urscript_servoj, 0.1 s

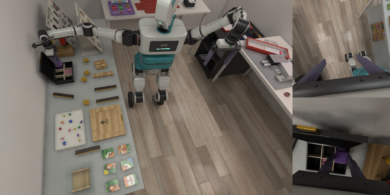R joints 101 118 -91 48 -100 93 12, 4 -813 83, 0 0 -100, -99 -12 0, 53. L joints -18 140 48 88 139 -106 35, 379 276 425, 0 0 -100, 0 -100 0, 128. Torso joints 309. Base. Camera 1001 -331 1121, -50 16 -85, 14 98 10
servoj([1.7612, 2.0669, -1.5812, 0.8404, -1.7427, 1.6242, 0.2171]) # right
rq_move(149) # right
servoj([-0.3116, 2.4487, 0.8462, 1.5317, 2.4221, -1.8553, 0.6091]) # left
rq_move(0) # left
set_torso([0.309])
set_base([0.000, 0.000, 0.0000])

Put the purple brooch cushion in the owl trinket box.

servoj([1.7750, 2.0669, -1.6089, 0.8360, -1.7375, 1.6086, 0.2152]) # right
rq_move(162) # right
servoj([-0.3117, 2.4496, 0.8464, 1.5316, 2.4224, -1.8553, 0.6095]) # left
set_base([0.000, 0.000, 0.0001])
